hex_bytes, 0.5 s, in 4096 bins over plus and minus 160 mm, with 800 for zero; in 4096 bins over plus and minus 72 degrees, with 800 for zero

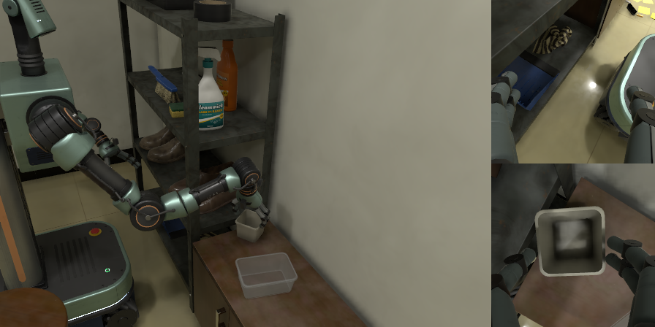R 59 841 1100, 11 95 28, 88 4 -47, 86, tips 0 -55 146, 12 48 147, -12 48 147. L -481 898 1463, 63 67 -39, -52 -1 -85, 126, tips 0 75 145, 12 -74 147, -12 -74 147. Camera 929, 2 49 87, 100 -5 0

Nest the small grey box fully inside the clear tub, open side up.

8007FA8DA80080080078280086580C8007AE7FF8007B67FF800800800800800800000800800800800800800800800800
